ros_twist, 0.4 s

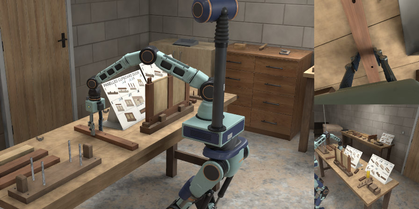R 619 233 38, 0 -1 -100, -5 -100 1, 49. Base. Camera -896 1783 905, 55 -77 -32, -82 -58 0

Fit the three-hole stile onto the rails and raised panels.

twist: {linear: {x: 0.006, y: 0.018, z: 0.133}, angular: {x: 0.09, y: -0.03, z: -0.04}}
gripper: {position: 0.040}
cmd_vel: {linear: {x: 0.000, y: 0.000}, angular: {z: 0.000}}
